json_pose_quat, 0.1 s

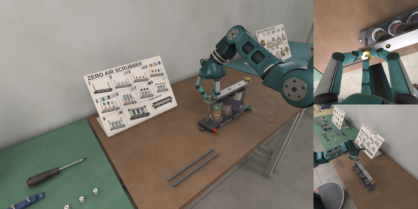R 506 -75 971, 0 0 -100, -79 -61 0, 20, tips 0 -17 151, 18 11 152, -14 8 150. Base. Camera 110 435 1336, 72 -44 -53, -56 -82 -8
{"arm": {"position": [0.506, -0.075, 0.971], "rotation": [0.001, -0.897, 0.442, 0.001], "gripper": 0.020, "thumb": [0.000, -0.017, 0.151], "index": [0.018, 0.011, 0.152], "middle": [-0.014, 0.008, 0.150]}, "base": [0.000, 0.000, 0.000]}

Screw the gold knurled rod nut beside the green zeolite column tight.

{"arm": {"position": [0.507, -0.078, 0.971], "rotation": [0.001, -0.820, 0.573, 0.001], "gripper": 0.005, "thumb": [0.000, 0.005, 0.138], "index": [-0.013, -0.008, 0.130], "middle": [0.012, -0.009, 0.130]}}
